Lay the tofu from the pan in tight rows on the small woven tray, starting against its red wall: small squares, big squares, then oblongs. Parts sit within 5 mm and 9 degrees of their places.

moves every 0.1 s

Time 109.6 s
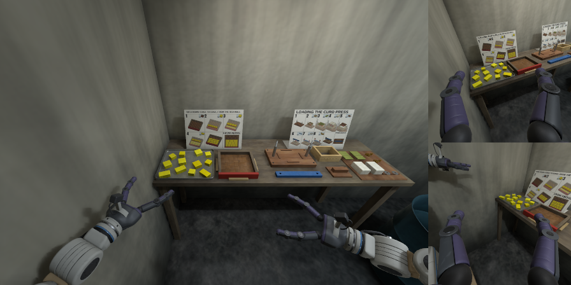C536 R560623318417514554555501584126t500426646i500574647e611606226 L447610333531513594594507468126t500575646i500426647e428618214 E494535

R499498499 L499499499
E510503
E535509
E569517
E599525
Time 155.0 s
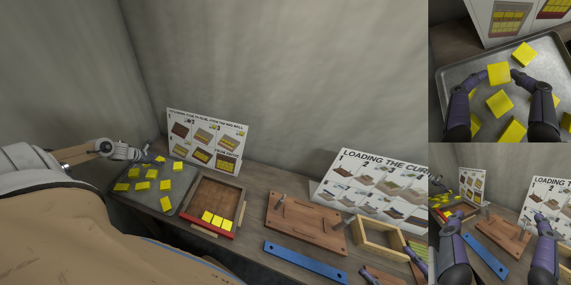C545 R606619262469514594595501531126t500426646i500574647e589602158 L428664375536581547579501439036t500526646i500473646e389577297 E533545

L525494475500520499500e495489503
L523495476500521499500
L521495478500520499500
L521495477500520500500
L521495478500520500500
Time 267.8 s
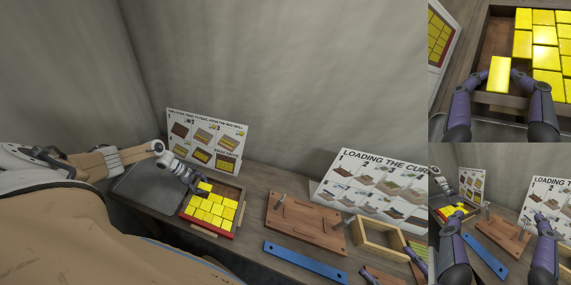C545 R606619262469514594595501531126t500426646i500574647e588602158 L488675343569571487481500402034t500525646i500475646e421591313 E533545

L498499494
hold
hold
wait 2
L499499499499500500500t500493498i500510497
L500498499497500502500t500498499i500503499
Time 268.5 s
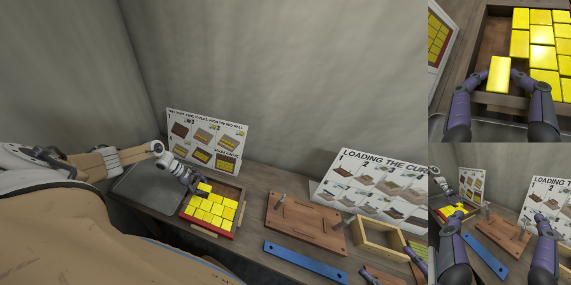C545 R606619262469514594595501531126t500426646i500574647e588602158 L488675342569571486480499402034t500525646i500475646e421591313 E533545

L501497499492500505500t500501500i500499500
L502495499488500507500t500503500i500497500
L503493499485501508500t500504500i500496500
L502492498485501508500
L499491497489500507500
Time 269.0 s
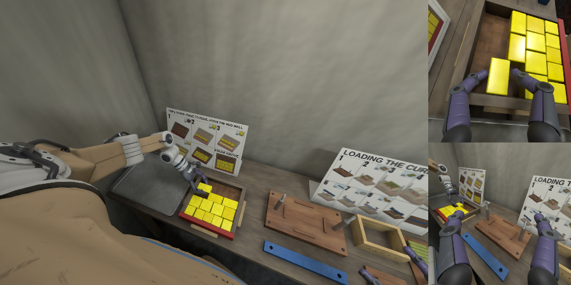C545 R606619262469514594595501531126t500426646i500574647e588602158 L489674341563573472481479404042t500529646i500471647e438586323 E533545

L496493492493500506500t500501500e509493506
L495496485496500504500e482503497
L493498483e471508492
L493498486e475508491
L495498489e483505493
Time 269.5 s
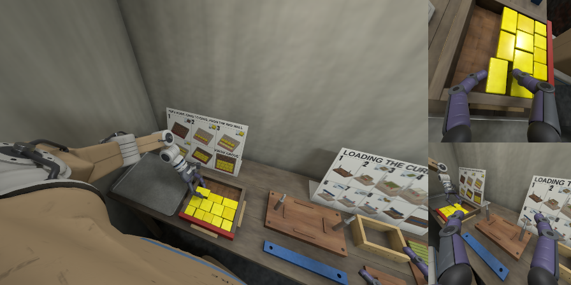C545 R606619261469514594595501531126t500426646i500574647e588602158 L487672336557574465483469406044t500530646i500469647e432587321 E533545

L498498493e491502496
L499498496e497501499
Le499500500
L499498498i500501500
hold
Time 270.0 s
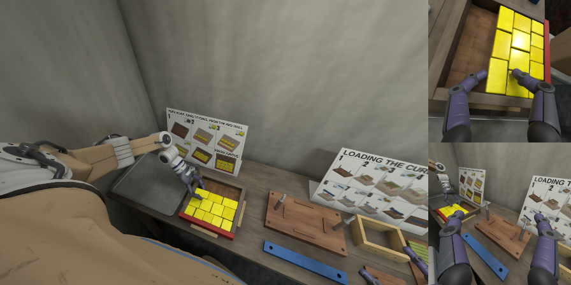C545 R606619262469514594595501531126t500426646i500574647e588602158 L486672334557574465483469406044t500530646i500469647e428587319 E533545

hold
hold
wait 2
L499498498
hold
hold
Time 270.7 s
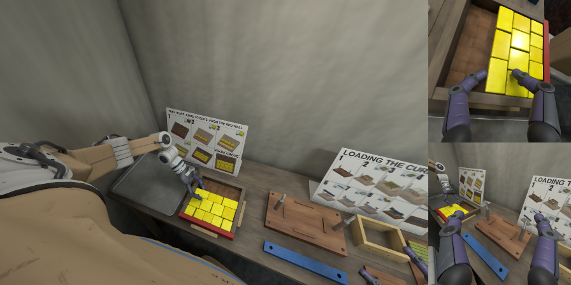C545 R606619261469514594595501531126t500426646i500574647e588602158 L485672334557574465483469406045t500530646i500469647e428587319 E533545

Li500502500
hold
L500494500t500512500i500489500
L501485502t500523500i500474499
L499474503501499499500
L493465501503497497500i500487499
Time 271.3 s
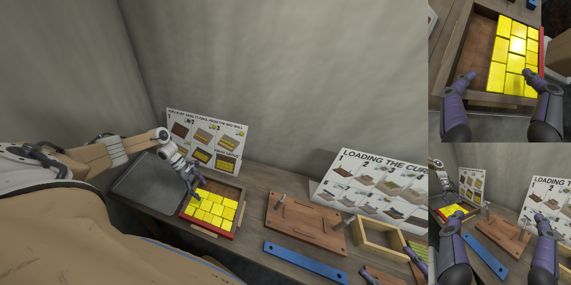C545 R606619261469514594595501531126t500426646i500574647e588602158 L485665335558574467484470406088t500552646i500447646e423586319 E533545

L485461499507495495500i500497500
L477463497510493493500
L472465496511492491500
L470467495512492491500i500501500
L470469496512493492500
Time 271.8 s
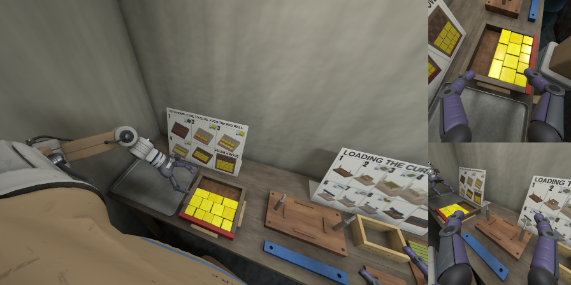C545 R606619262469514594595501531126t500426646i500574647e589602158 L473647334569571489494490401090t500553646i500447647e394577305 E533545

L474472496510494493500
L478477497508496494500
L484482497
L490488499502499498500
L495494499
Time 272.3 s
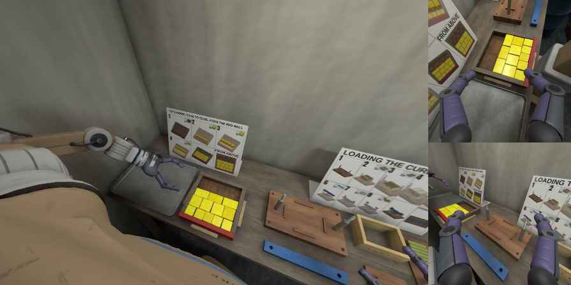C545 R606619262469514594595501531126t500426646i500574647e589602159 L465638334574568499499500400090t500553646i500447647e382563297 E533545

hold
hold
hold
hold
hold
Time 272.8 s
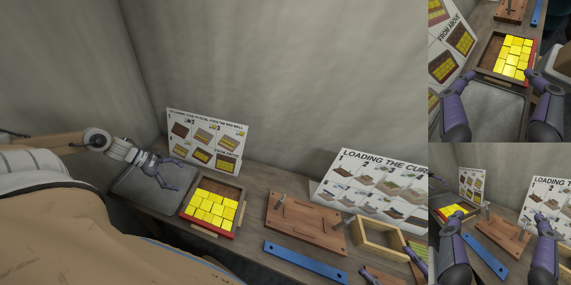C545 R606619262469514594595501531126t500426646i500574647e589602159 L464638334574567499499500400090t500553646i500447647e381563296 E533545

hold
hold
hold
hold
hold
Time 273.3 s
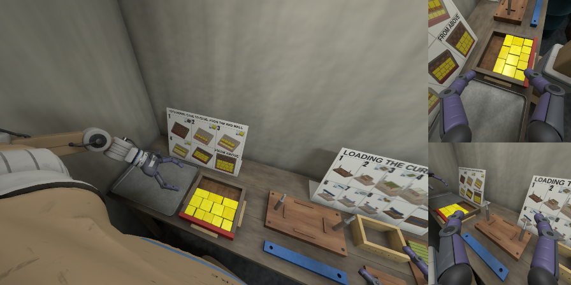C545 R606619262469514594595501531126t500426646i500574647e589602159 L464638334574567499499500400090t500553646i500447647e381563296 E533545

done
